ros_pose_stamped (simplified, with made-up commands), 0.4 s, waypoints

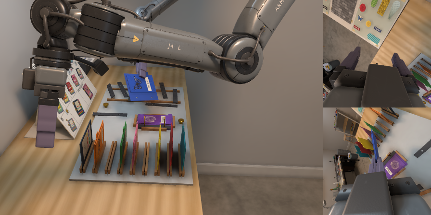R 230 -264 1022, 32 75 -58, 41 -66 -63, 4. L 635 266 1177, 25 27 -93, -12 -94 -31, 94. Base. Camera 657 779 1496, -39 -78 -48, -90 43 4
right_pose: {position: {x: 0.2301, y: -0.2640, z: 1.0223}, orientation: {x: -0.879, y: -0.128, z: -0.241, w: 0.391}}
right_gripper: {position: 0.0037}
left_pose: {position: {x: 0.6346, y: 0.2658, z: 1.1768}, orientation: {x: -0.979, y: 0.077, z: -0.115, w: 0.149}}
left_gripper: {position: 0.0940}
base: {forward: 0.0000, left: 0.0000, turn_left: 0.000}

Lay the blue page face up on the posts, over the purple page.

right_pose: {position: {x: 0.1850, y: -0.2555, z: 0.9922}, orientation: {x: -0.805, y: 0.113, z: -0.269, w: 0.517}}
right_gripper: {position: 0.0000}
left_pose: {position: {x: 0.6347, y: 0.2659, z: 1.1769}, orientation: {x: -0.979, y: 0.077, z: -0.115, w: 0.150}}
base: {forward: 0.0000, left: 0.0002, turn_left: 0.000}
